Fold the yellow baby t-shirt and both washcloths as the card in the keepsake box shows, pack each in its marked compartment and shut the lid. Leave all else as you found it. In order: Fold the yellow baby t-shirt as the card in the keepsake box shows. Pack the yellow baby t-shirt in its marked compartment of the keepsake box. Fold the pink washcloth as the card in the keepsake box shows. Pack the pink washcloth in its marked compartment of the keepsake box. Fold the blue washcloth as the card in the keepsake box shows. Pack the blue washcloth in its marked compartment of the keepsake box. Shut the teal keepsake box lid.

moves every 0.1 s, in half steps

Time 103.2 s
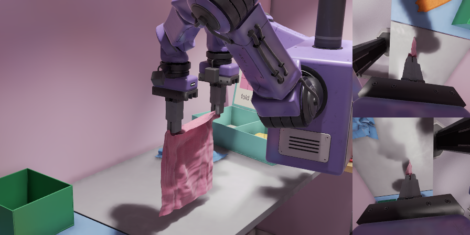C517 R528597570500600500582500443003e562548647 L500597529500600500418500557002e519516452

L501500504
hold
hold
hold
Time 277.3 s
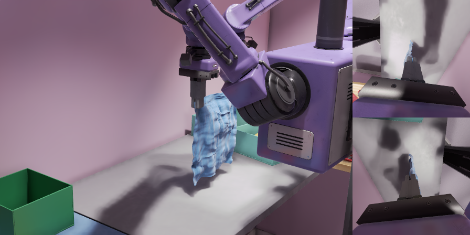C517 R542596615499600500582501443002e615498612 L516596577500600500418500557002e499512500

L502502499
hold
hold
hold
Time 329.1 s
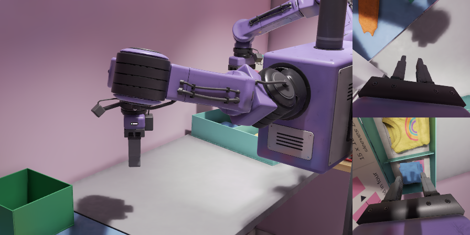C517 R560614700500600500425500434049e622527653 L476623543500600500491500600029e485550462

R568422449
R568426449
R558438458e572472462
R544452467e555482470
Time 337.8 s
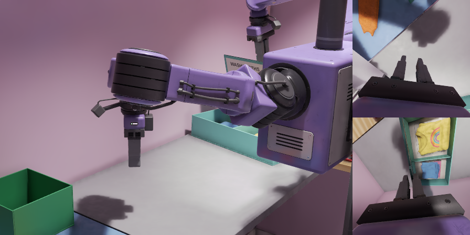C517 R579584701518597515427524436013e632513640 L476623543500600500491500600029e485551462

R491502490503500497500
R489504491503500497500
R491504490503500495500
R489504493503500497500
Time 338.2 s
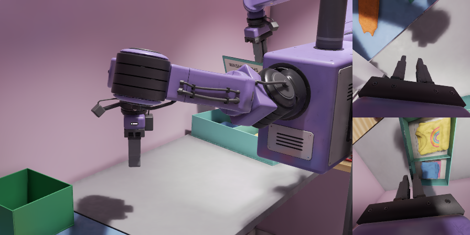C517 R578585700520597517428526436013e630512639 L476623543500600500491500600029e485551462

R491504492503500497500
R491504492503500497500
R491504490503500495500
R491504490503500495500
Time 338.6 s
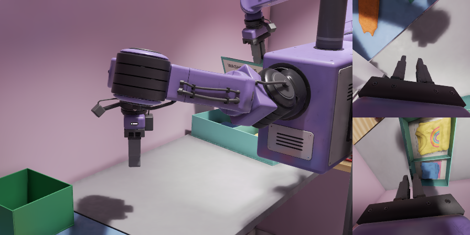C517 R576585698522596518428529437013e628511638 L476623543500600500491500600029e485551462

R489504491503500497500
R491504492505500496500
R491504492
R491504492503500497500
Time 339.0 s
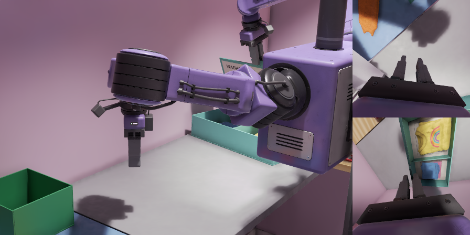C517 R574586697524595521429532437013e626511637 L476623543500600500491500600029e485551462

R491504492503500497500
R491504492503500495500
R491506490503500495500
R489506491503500495500
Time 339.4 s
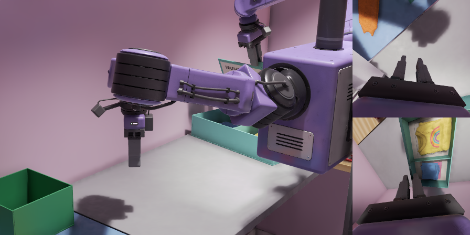C517 R573587695527594522430535438013e623510637 L476623543500600500491500600029e485551462

R489506491503500497500
R491504492505500496500e489500499
R491504492
R491506492503500497500
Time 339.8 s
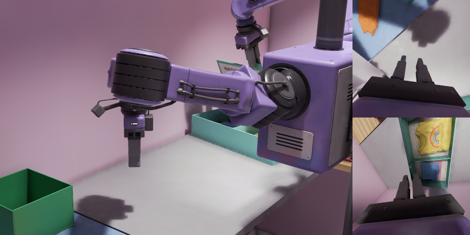C517 R571588694528593524430538439013e621510636 L476623543500600500491500600029e485551462

R491506492503500497500
R491506492503500495500
R491506492503500495500
R491506492503500497500
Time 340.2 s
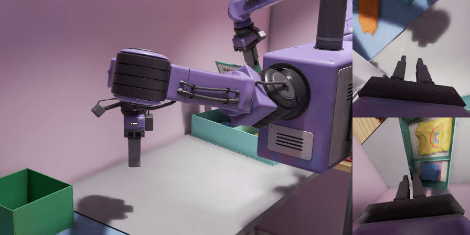C517 R570589693531592526431540439013e619509635 L476623543500600500491500600029e485551462

R491506492503500497500
R491506492505500496500
R491506492
R491506492503500497500
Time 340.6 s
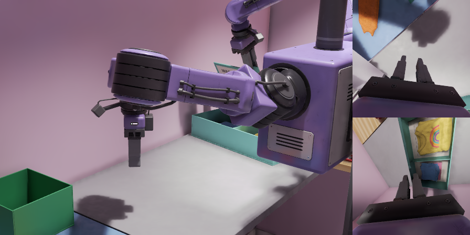C517 R568590692532590528432543440013e616509634 L476623543500600500491500600029e485551462

R491506492503500495500
R493506492
hold
R497502497502500499500
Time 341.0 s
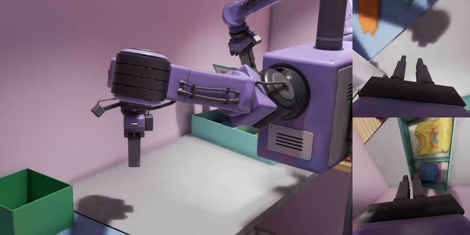C517 R567591690534589529433545441013e614509634 L476623543500600500491500600029e485551462

hold
R500500500
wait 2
R497504497501500497500
R491510490503500495500
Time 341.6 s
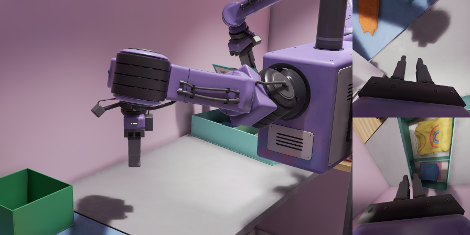C517 R567591690534589530433546441013e613509633 L476623543500600500491500600029e485551462

R482518485506500492500
R474524479510500491500
R469530474511500488500
R468534472513500487500
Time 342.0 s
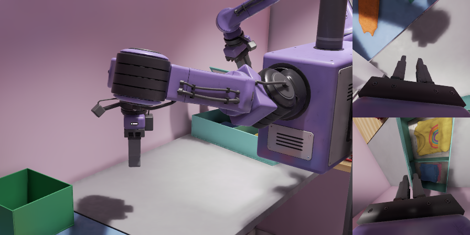C517 R563595687539586534436552444013e606509631 L476623543500600500491500600029e485551462

R469536474512500486500e439514486
R471538476510500486500
R473538475511500488500
R474540477511500488500
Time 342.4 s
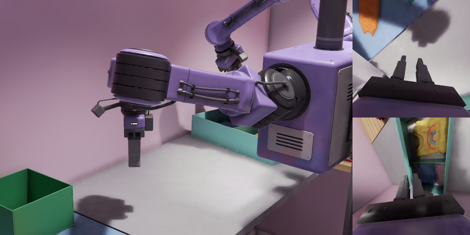C517 R558601683546580539440560447013e596512629 L476623543500600500491500600029e485551462

R474542477511500488500
R476544478509500489503
R477546480510500491500
R479548481508500491500
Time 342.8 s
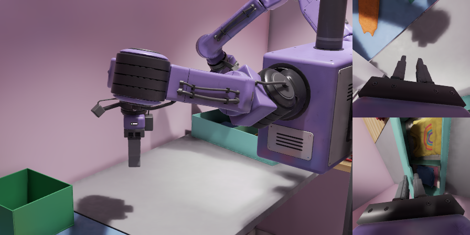C517 R554607680550575543444566451016e586516626 L476623543500600500491500600029e485551462

R480548483508500491500e452536494
R482550485508500491500
R485550486508500491500
R486552488506500494504
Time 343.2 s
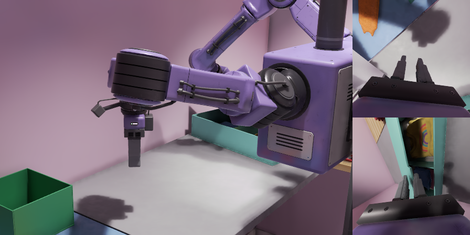C517 R551616676555569547448572455016e578522624 L476623543500600500491500600029e485551462

R488552489506500494500
R489554491506500494500
R491548492
R494538494503500495500
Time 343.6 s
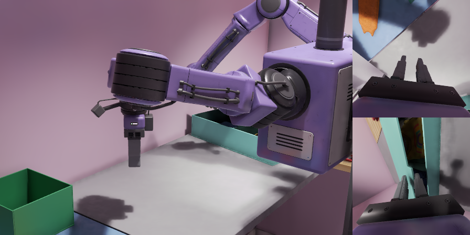C517 R549625675557565549450576457020e571529623 L476623543500600500491500600029e485551462

R497524497
hold
hold
hold
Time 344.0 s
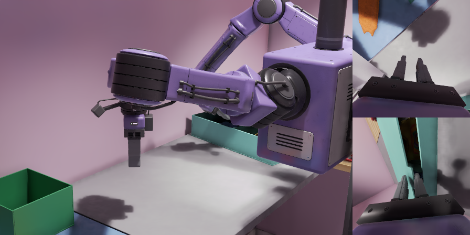C517 R548628674558564550451576458020e569532623 L476623543500600500491500600029e485551462

hold
R500502500
R500504500502500499500
R500506500
R500508500
R500510500e497508505
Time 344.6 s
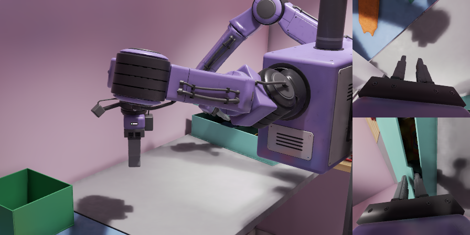C517 R548629674558564550452577458020e568533622 L476623543500600500491500600029e485551462

R499510498502498499503e497508505
R499512498
R499512498
R500512500501500497500
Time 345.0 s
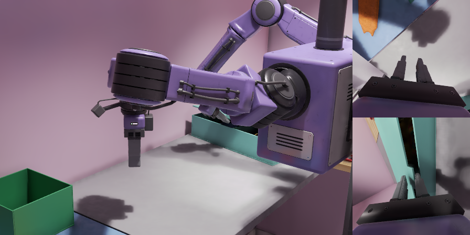C517 R548631674558563551452577458023e568534623 L476623543500600500491500600029e485551462

R500510500
R500510500
R500510500
R500512500502500499500
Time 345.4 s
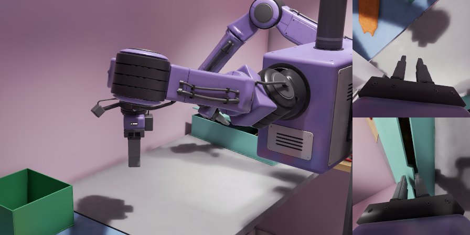C517 R548633674559562551453578459023e567536623 L476623543500600500491500600029e485551462

R502512499
R502512499
R502510499
R500510500502500499500
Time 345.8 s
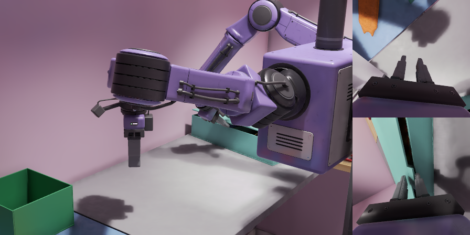C517 R548635674559562552453579459024e566537623 L476623543500600500491500600029e485551462

R501510502502500499503
R501512502
R503512501
R502512499499500498500
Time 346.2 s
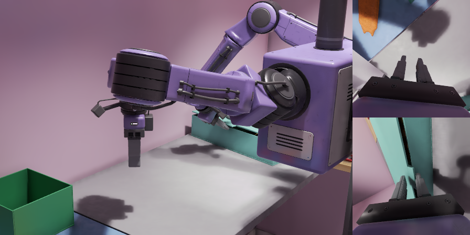C517 R548637674559561552454579460027e565539623 L476623543500600500491500600029e485551462

R503510501
R503510501
R503510501502500499500
R502512499
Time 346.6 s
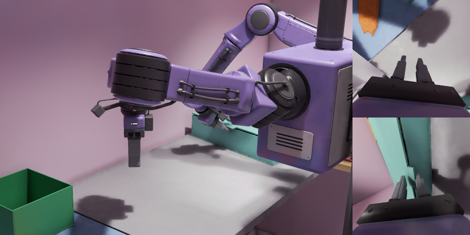C517 R548638674560561552454579460027e564541623 L476623543500600500491500600029e485551462

R502512499
R502512499
R500512500
R500512500
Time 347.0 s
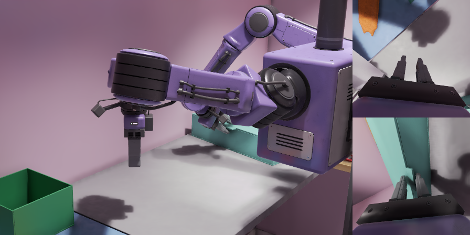C517 R548640674560560553454580461027e564542623 L476623543500600500491500600029e485551462

R500512500
R500510500
R500510500
R501500502
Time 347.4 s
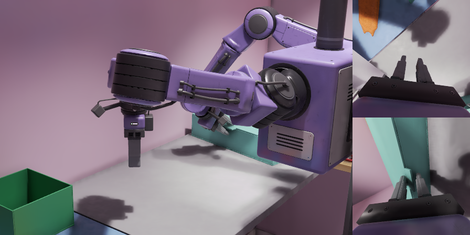C517 R548641674560560553455580461028e563543623 L476623543500600500491500600029e485551462

hold
hold
hold
hold
hold
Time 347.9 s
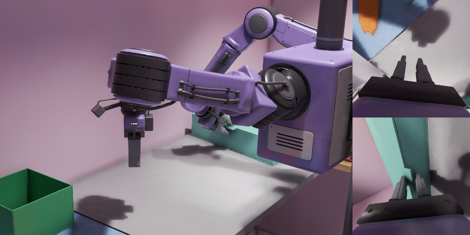C517 R548641674560560553454580461027e563543623 L476623543500600500491500600029e485551462

R488490489500500500503e503496503
R476478478500500500508e506492504
R460458467499500503500e508480498
R451444459496500506511
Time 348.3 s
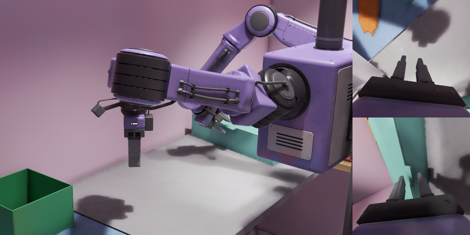C517 R545638671560560553454580460035e564542623 L476623544500600500491500600029e485551462

R446430456490500509500
R447422454486500515507
R455420458481500521500
R467422456478500524505e547430504
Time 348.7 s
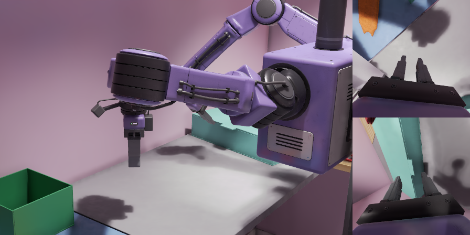C517 R536624663553570547447571454058e567533620 L476623543500600500491500600029e485551462

R480426452477500526500e562424509
R494430443474500529505
R509432436474500529500
R523432427474500529505
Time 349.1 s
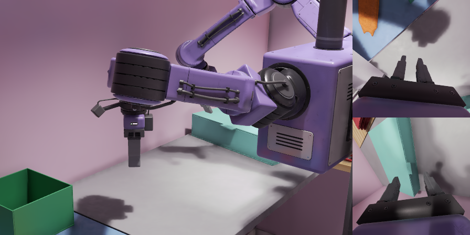C517 R534614655542582538438557446063e578520622 L476623543500600500491500600029e485550462

R537434421474500529500
R548436419474500529500e623430509
R550448427476500524500
R543462444481500519500
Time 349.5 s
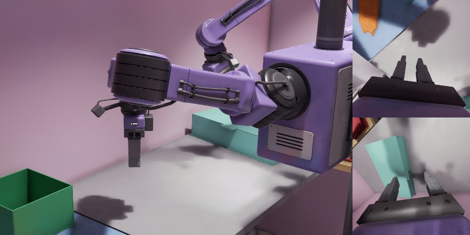C517 R542603641526593524430536438068e597508623 L476623543500600500491500600029e485551462

R529480465
R513492483495502504503
R504498494498502501500
hold
